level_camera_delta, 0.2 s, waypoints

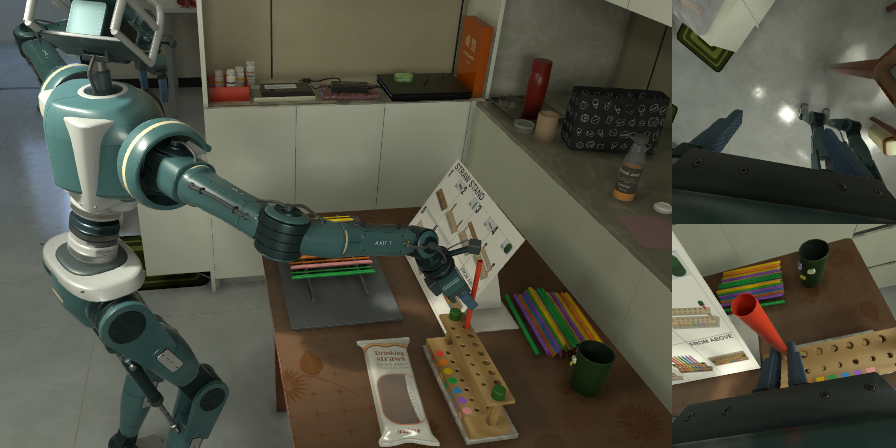R 324 828 1064, 63 77 12, 20 -1 -98, 10. L -518 670 1821, 0 100 0, 66 0 -75, 110. Base. Camera 1766, 2 52 85, 100 -4 0

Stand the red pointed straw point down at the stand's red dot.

R498527500500500500497 L500500500 B500500500
